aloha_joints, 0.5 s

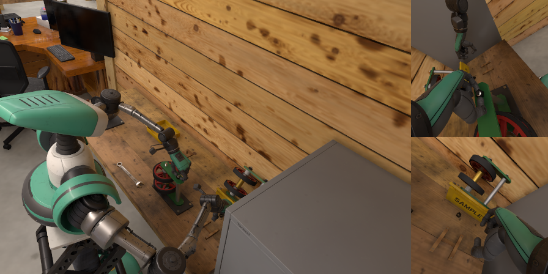R joints 59 57 -70 100 50 -54 39, 542 -220 121, -2 1 -100, 98 18 -2, 17, tips 17 25 107, 17 69 108, 6 44 74, -10 40 66, -21 39 60. L joints 88 43 -98 105 90 -44 -11, 452 25 174, -1 1 -100, -33 94 1, 6, tips 18 -32 106, 18 -62 107, 7 -44 68, -10 -40 60, -21 -40 54. Torso joints 316. Base. Camera 6 -877 1218, 42 67 -62, 87 -49 7
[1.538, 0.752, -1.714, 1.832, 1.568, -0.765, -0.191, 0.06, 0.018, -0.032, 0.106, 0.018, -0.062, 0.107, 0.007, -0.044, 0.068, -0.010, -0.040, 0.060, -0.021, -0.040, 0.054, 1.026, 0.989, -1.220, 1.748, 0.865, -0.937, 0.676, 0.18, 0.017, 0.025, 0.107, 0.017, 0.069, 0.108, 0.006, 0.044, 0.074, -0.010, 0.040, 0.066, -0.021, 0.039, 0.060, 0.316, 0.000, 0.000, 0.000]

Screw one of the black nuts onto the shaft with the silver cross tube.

[1.470, 0.459, -1.595, 1.336, 2.089, -1.352, -1.457, 0.00, 0.018, -0.038, 0.102, 0.019, -0.053, 0.103, 0.007, -0.044, 0.064, -0.010, -0.041, 0.057, -0.021, -0.041, 0.051, 1.027, 0.990, -1.220, 1.751, 0.864, -0.940, 0.677, 0.18, 0.017, 0.024, 0.107, 0.017, 0.070, 0.108, 0.007, 0.044, 0.074, -0.010, 0.040, 0.066, -0.021, 0.039, 0.060, 0.316, 0.000, 0.000, 0.000]
